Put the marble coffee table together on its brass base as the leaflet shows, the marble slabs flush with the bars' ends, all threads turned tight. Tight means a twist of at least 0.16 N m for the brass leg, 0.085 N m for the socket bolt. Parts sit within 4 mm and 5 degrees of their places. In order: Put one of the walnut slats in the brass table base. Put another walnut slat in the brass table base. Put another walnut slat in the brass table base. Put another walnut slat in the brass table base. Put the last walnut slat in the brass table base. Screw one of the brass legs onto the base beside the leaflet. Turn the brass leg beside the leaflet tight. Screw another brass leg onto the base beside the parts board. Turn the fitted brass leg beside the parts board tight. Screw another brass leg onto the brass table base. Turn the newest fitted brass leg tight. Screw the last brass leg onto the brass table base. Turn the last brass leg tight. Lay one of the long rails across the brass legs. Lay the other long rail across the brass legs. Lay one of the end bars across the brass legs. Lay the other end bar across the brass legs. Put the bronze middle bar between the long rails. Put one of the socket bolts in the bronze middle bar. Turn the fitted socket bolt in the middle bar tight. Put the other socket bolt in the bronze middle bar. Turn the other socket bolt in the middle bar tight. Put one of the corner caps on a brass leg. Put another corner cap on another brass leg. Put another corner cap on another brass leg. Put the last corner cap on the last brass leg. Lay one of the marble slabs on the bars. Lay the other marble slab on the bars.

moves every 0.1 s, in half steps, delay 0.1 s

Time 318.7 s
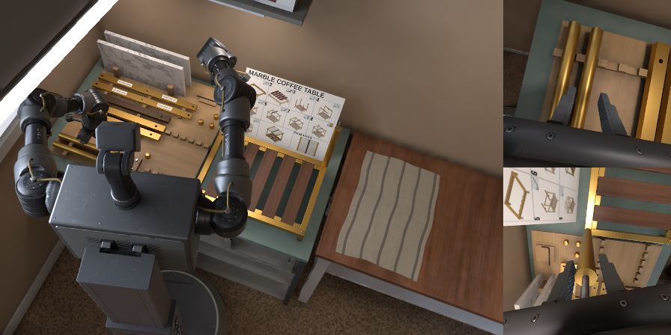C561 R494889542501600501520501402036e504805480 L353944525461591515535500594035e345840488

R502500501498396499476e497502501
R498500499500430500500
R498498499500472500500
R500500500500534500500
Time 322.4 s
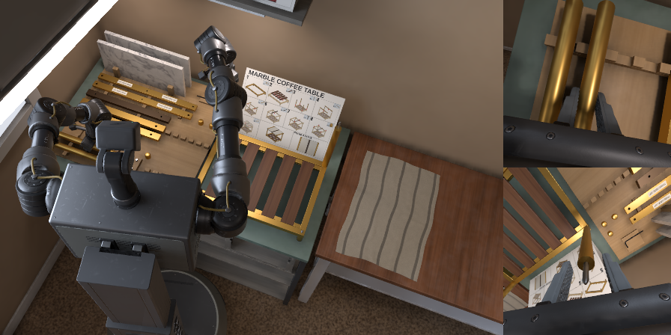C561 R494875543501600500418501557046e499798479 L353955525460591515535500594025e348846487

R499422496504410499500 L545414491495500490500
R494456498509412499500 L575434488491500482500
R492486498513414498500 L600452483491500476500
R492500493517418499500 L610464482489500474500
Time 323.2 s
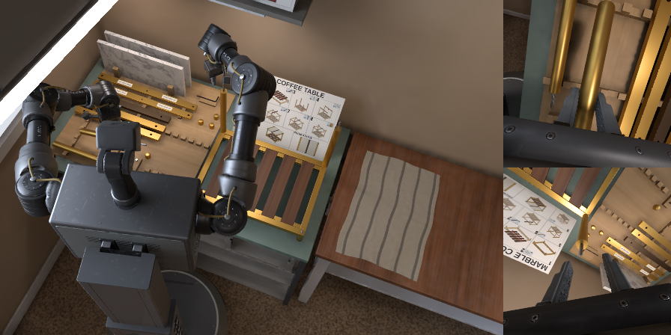C561 R491862540497599517414506450046e518780472 L383935520484599506535500594025e349835490

R482512463525424499500 L609466479489500474500
R481514461526424498500 L611464480491500474500
R482518457526426498500 L611466480491500474500
R480516456526426498500 L608464481490500472500e527498506
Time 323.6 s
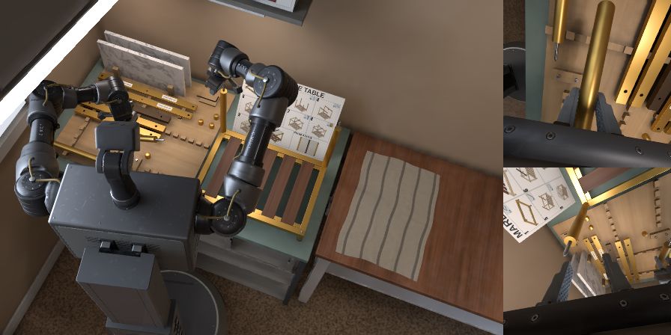C561 R487865533486595529452520414046e534777466 L405928516503600499535500594025e354834492

R477518453528426498500 L606464481489500474500e530496505
R476520451528426498500 L608462481490500472500e534498506
R475524446528426498500e565540480 L608464481491500474500
R475524444530426499500e564552482 L606464481491500474500
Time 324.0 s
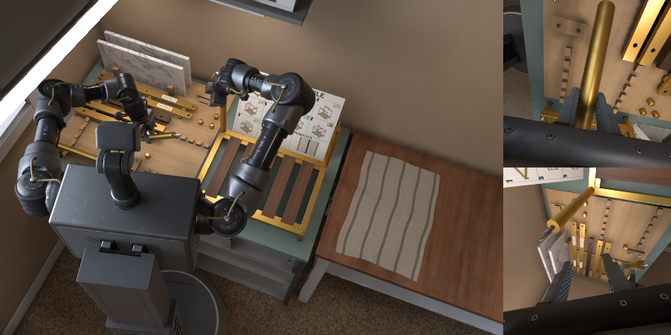C561 R483868523471589536500538407046e545779461 L427921512521597492535500594025e360834493

R477524445530426497500e558550482 L598466482491500476500
R478524443530428497500e543536484 L579472487492500479500
R475526440530428497500e538538485 L551482491496500486500
R473528437530426497500e540552485 L520490496
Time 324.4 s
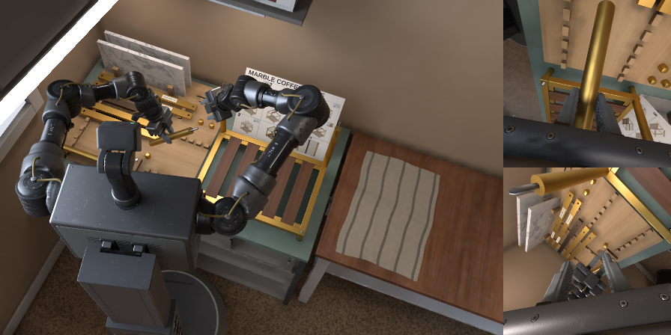C561 R478873512454582535545555429046e556788457 L447914508536592486535500594025e367835493

R475524444528432498500e533550489
R481520454523444499500
R489512469515464498500
R495506482507482498500
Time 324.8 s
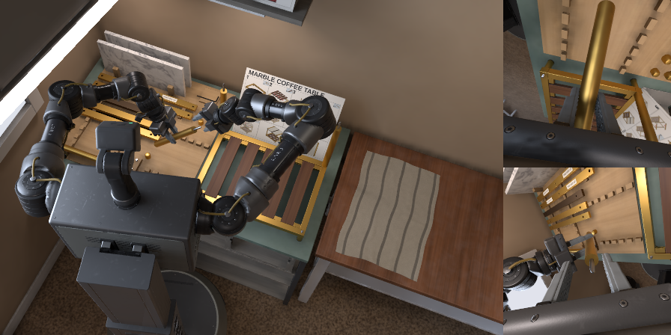C561 R473878501442577526570564468046e563796455 L449913508539591486535500594025e368835493

hold
hold
R500500500
B500500499
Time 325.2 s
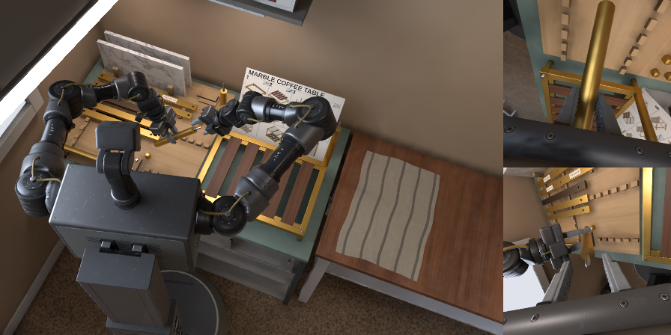C561 R473879499440577523573564476046e563797455 L449913508539591486535500594025e368835493

B500500491
B500500475
L503498497 B500500456
R507500498 L508498496 B500500442
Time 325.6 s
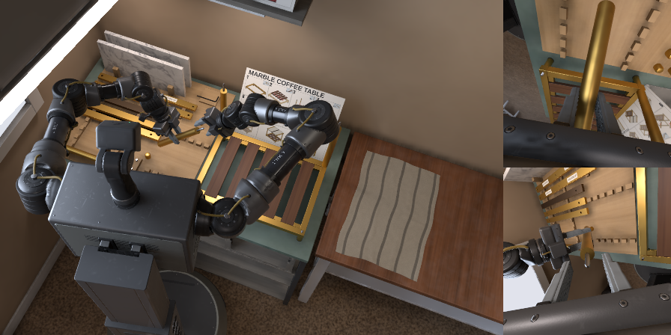C561 R477879498442577526572564473046e565797451 L455914507539591484539500592025e372835495

B500500433
B500500431
B500500434
B500500442
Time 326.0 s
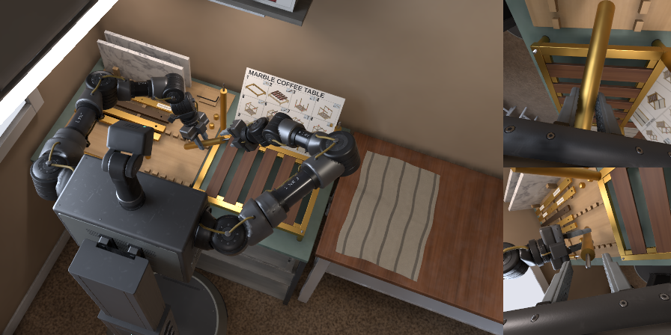C561 R504879485448577538564564458046e579797419 L484914499534591476558500582025e401835506

B500500456
R496498501 B500500473
L497498503
R495500503 L495498503
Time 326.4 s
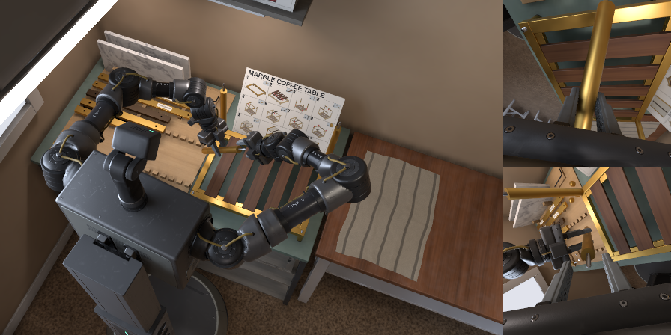C561 R513879478452577543560564453046e582797407 L494913494531591473565500576025e412835508

R495500503500500500500 L495498503499500497500
hold
hold
hold
